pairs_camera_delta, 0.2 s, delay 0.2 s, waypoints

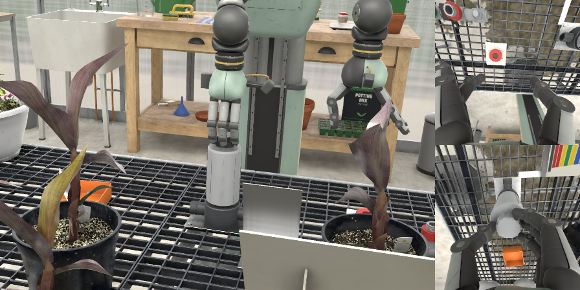R 19 -22 1157, -4 94 35, -19 34 -92, 37, tips 0 -26 145, 23 16 145, 0 28 147, -23 19 146. L 301 -45 1157, -4 94 35, -97 -11 20, 76, tips 0 48 145, 23 -95 135, 0 -46 147, -23 -95 135. Base. Camera 1337, 4 -94 -34

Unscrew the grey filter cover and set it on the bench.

R: position x=-2 y=-1 z=-1 rotation rx=-0.1 ry=+6.2 rz=+2.3 grip=+3 thumb thumb_x=+0 thumb_y=-2 thumb_z=-1 index index_x=+0 index_y=+2 index_z=+0 middle middle_x=+0 middle_y=+2 middle_z=+0 ring ring_x=+0 ring_y=+2 ring_z=+0 | L: position x=+0 y=+0 z=+0 rotation rx=-0.1 ry=+0.0 rz=+0.0 grip=-1 thumb thumb_x=+0 thumb_y=+0 thumb_z=+0 index index_x=+0 index_y=-4 index_z=-4 middle middle_x=+0 middle_y=+0 middle_z=+0 ring ring_x=+0 ring_y=-4 ring_z=-4 | base forward=+0 left=+0 turn_left=+0.0
